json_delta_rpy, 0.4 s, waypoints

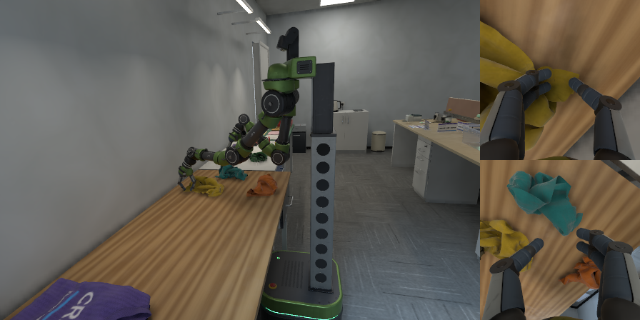R 439 -265 962, 0 0 -100, -86 -51 0, 51, tips 0 -35 146, 12 33 147, -12 33 147. L 702 -10 799, 0 -1 -100, 96 27 -1, 27, tips 0 22 146, 12 -21 147, -12 -21 146. Base. Camera -66 1441 1411, 26 -93 -27, -97 -25 -6

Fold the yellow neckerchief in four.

{"right": {"position": {"x": 0.3, "y": -0.1, "z": 0.0}, "thumb": {"thumb_x": 0.0, "thumb_y": -0.4, "thumb_z": -0.2}, "index": {"index_x": 0.0, "index_y": 1.0, "index_z": -0.2}, "middle": {"middle_x": 0.0, "middle_y": 0.6, "middle_z": -0.3}}, "left": {"position": {"x": -0.1, "y": 0.0, "z": -3.1}, "rotation": {"roll": 0.2, "pitch": -0.1, "yaw": 0.0}, "grip": 0.10, "thumb": {"thumb_x": 0.0, "thumb_y": -8.1, "thumb_z": 0.0}, "index": {"index_x": 0.0, "index_y": 7.9, "index_z": 0.1}, "middle": {"middle_x": 0.0, "middle_y": 5.3, "middle_z": 0.7}}, "base": {"forward": 0.0, "left": 0.1, "turn_left": 0.0}}
